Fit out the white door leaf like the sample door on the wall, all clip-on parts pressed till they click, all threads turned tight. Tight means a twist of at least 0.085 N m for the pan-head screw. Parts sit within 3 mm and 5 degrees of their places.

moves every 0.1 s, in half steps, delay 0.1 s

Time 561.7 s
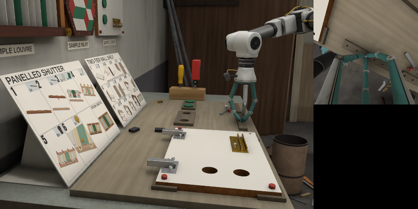C514 R581582527500600500518500598006t500491699i509506699m492504699e652486575

R502488498
R503486496
R501486496i497497499m503500499
R501492496
hold
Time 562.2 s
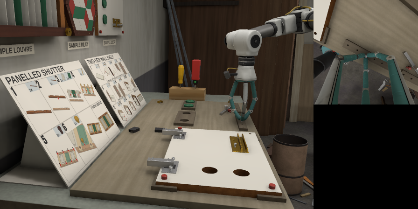C514 R581580527500600500518500598006t500491699i509505700m492505699e653486575

hold
R502490498
R502480498
R503468496500498500500
R499458490500494500500i496497498m502498499
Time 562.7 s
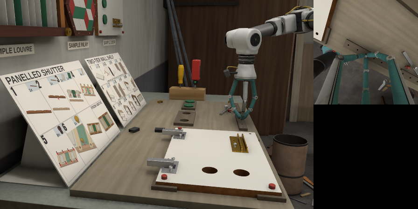C514 R581578527500600500518500598006t500491699i509505700m493505699e653486575

R490450468500488500500
R480446443500482500500
R469456413500476500500
R460470392502474500500i497499499m503498499
R456486379502472500500
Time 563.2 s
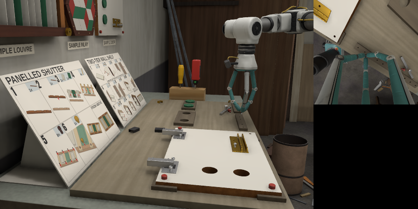C514 R578569519500600500509500600006t500491699i508505699m492505699e646487575

R455494375500470500500
R455498375500470500500
R457498375498470500500
R457500375500472500500
R458504379500472500500e378520433
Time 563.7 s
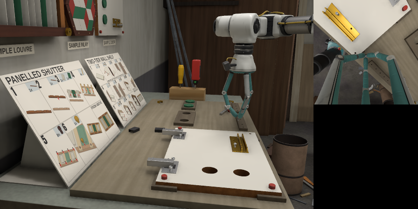C514 R567568490500600500485500599006t500491699i508505699m492505699e615493567

R462512392500474502500e396514433
R470522409498478502500
R480530437498482502500
R489532462500488500500
R498522484500492500500
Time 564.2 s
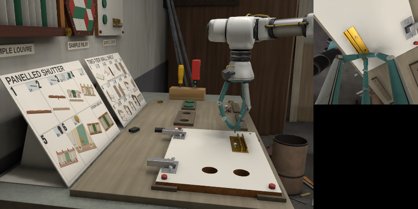C514 R559572471500600500468500595006t500491699i508505699m492505699e592497553

R501510494
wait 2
R502498498
hold
R501500496
R499504494
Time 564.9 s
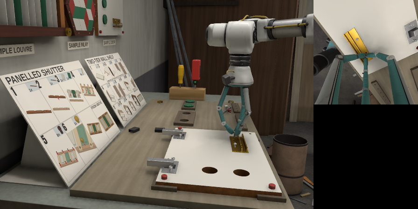C514 R559575469500600500466500594006t500491699i508505699m492505699e591498552

R499508494
R501508496
R502506498
R502504500
R502504500
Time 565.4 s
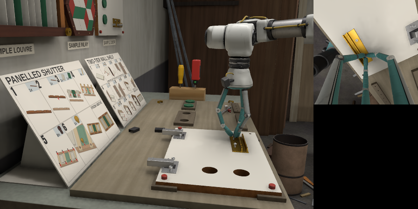C514 R558577469500600500466500594006t500491699i508505699m492505699e590499551

R502504498
R502504498
hold
R502502498
R502502498
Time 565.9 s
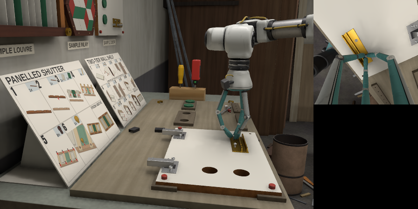C514 R558578469500600500466500594006t500491699i508506699m492504699e590499551

R502502498
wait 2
Rt500502499i498498499m501498499
Rt500501500i499499500m500499500
Rt500499500i501500500m499500500
Rt500498500i501501500m499501500
Rt500498500i502501500m498501500
Rt500497500i502502500m497502500
Ri502501500
Ri501500500m497502501
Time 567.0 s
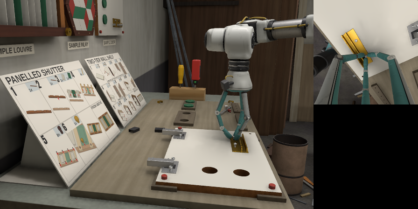C514 R558578469500600500466500594010t500489699i511507699m491505699e590499551

Rt500498500m497501501
R502492498
R504488499
R504482499m497500501
R506480501m499500500
Rm501500500
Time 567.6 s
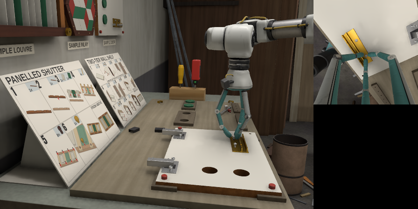C514 R558577469500600500466500594015t500486699i512507699m488507700e590499551

hold
hold
hold
R505476511500504500500t500495500i504502500m496502500
R508458529500508500500
R513450566500512502500
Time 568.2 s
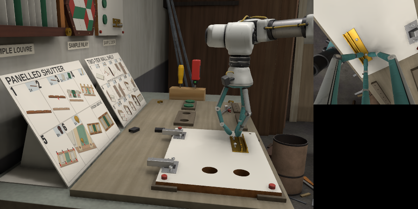C514 R559575470500600500466500594016t500485699i513507699m488507700e591498552

R519460599500514502500
R524476622500516500500
R525488631500518500500
R526496633502518498500
R526496633502518500500
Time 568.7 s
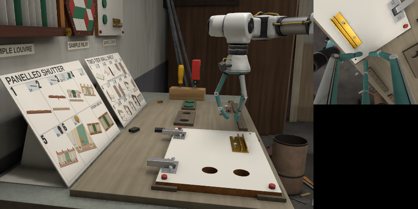C514 R561568487500600499475500597023t500481699i516509699m485509700e610494565

R526496633502518500500
R526496633500518500500e627478533
R526498633500518500500e622482525
R524498633500516500500e615484518
R526498635502516500500e602488510
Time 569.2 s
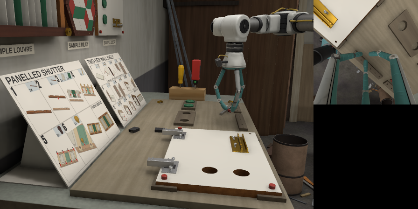C514 R567568519500600499490501599023t500481699i516509699m485509700e637489574

R526498635502518500500
R524498633502518500500
R526498633500518500500
R526498633500518500500e561494496
R525500631502518500500e551500497
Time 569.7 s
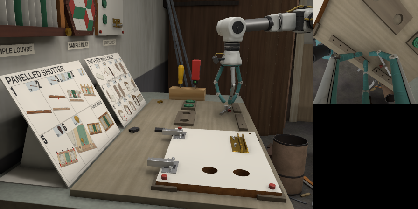C514 R572568548500600499503501600023t500481699i516509699m485509700e657486575

R522510620502516500500
R518520603502514500500
R515530571502510500500
R510532542502508500500
R504522517
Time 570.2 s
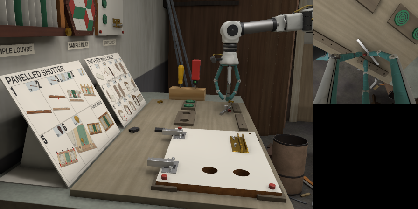C514 R576571573500600499514501599023t500481699i516509699m485509700e665485575

hold
hold
hold
hold
hold
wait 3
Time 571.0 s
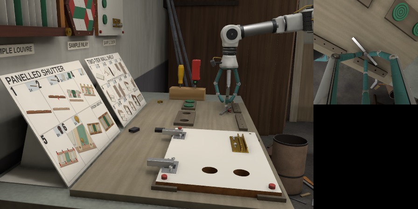C514 R577574575500600500516500599023t500481699i516509699m485509700e665485575

R501512496
R499526496
R501532496
R500528498
R502516498
R502508498
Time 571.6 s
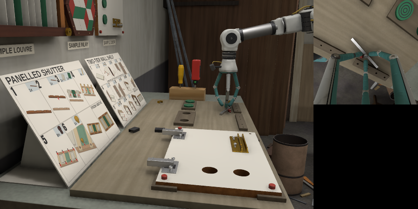C514 R576579575500600500516500599023t500481699i516509699m485509700e664485575

Re494510501
hold
hold
hold
Rt500502500i498499500m503499500
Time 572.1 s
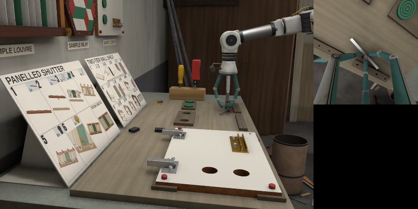C514 R576581575500600500516500599023t500481699i516509699m485509700e664486575

Rt500504500i496498500m505497500
Rt500504500i496498500
Rt500504500i496498500m505497500
Rt500504500i496498500m505497500
Rt500504500i496497500m501499500
Rt500501500i498499499m503498499
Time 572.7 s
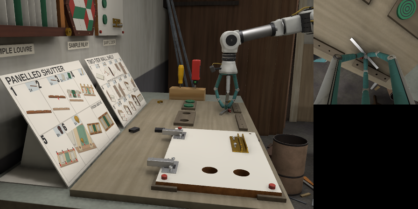C514 R576580575500600500516500599011t500487700i511506700m490505700e664486575

Rt500506498i492495497m510495496
Rt500509496i487493494m515492493
Rm513492494
R500496498
R500488498m512493495
R501478496
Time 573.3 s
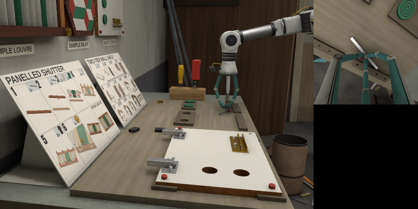C514 R576581575500600500516500599009t500488699i510506699m491504699e664486575

R503464494
R502452488500498500500
R497444463500496500500
R491442432500492500500t500511497i486492494m515492494e490500501
R488454397500490500500t500512496i484491493m517491493e482502502
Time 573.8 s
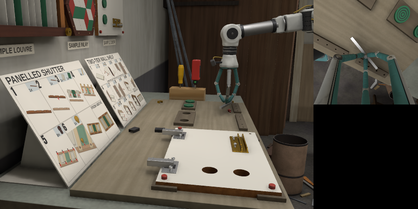C514 R576572572500600500515500599009t500488699i510506699m491504699e665485575

R487470377500490500500i483490493e467510504
R486484367500490498500
R484492363500488500500
R485498361498488500500
R485498361498488500500
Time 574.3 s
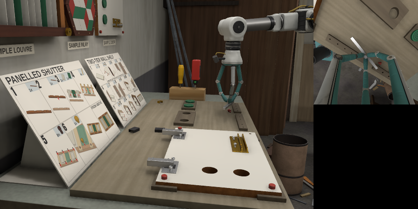C514 R573568546500600501507499600008t500488699i509506699m492505699e658486575

R484496363498488500500e418514497
R484496363500488500500e408520493
R484498363500490500500e399524488
R485496361498490500500
R487496361498490500500
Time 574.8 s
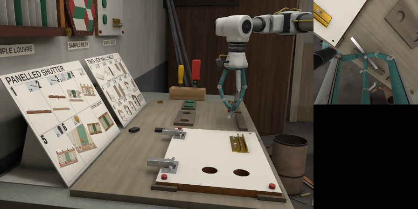C514 R569568516500600501498499600008t500488699i509506699m492505699e639489574

R486496363498488500500
R486496363500488500500
R486498363500488500500
R487496361498488500500
R488498365498490500500
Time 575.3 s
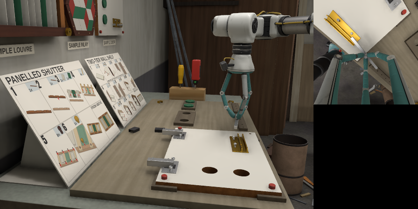C514 R565568487500600500490500599008t500488699i509506699m492505699e611493565

R489498375498490502500
R491502390500492502500e412512432
R493506416500492502500
R496508441
R498506467
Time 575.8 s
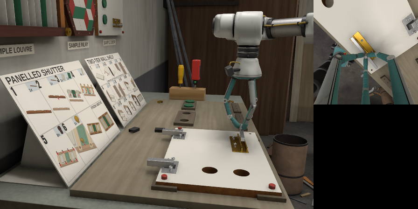C514 R562569463500600500483500599008t500488699i509506699m492505699e588497549

hold
hold
hold
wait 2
R504498499
R506498499
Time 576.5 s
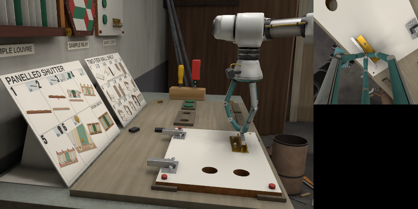C514 R562570461500600500482500598008t500488699i509506699m492505699e585498546

hold
hold
Ri483489492
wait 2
R502498498500498500500
R502504498
R502508498500496500500
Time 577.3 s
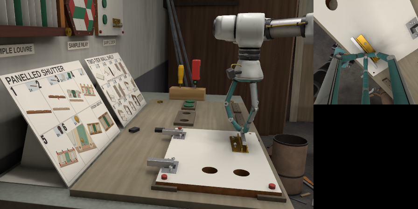C514 R562570461500600500482500598008t500488699i510505699m492505699e585498546

R502512498502496500500
R502510498502494500500
R500512498
R500510498500496500500
R502512498
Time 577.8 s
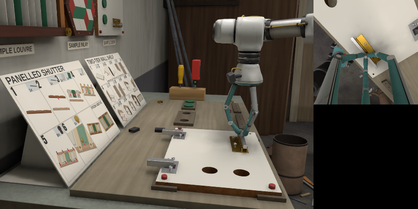C514 R562572461500600500479500598008t500488699i510505699m492505699e584499546

R502510498
R504512499
hold
hold
hold
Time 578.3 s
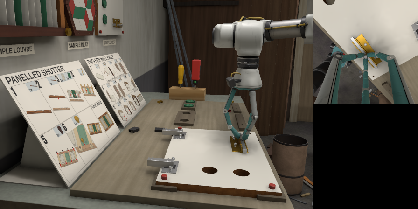C514 R562576461500600500478500598008t500488699i509505699m492504699e585500546

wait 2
R502490498
R502480498
R502468502500506500500
R505462509500514500500
R508466527500528500500
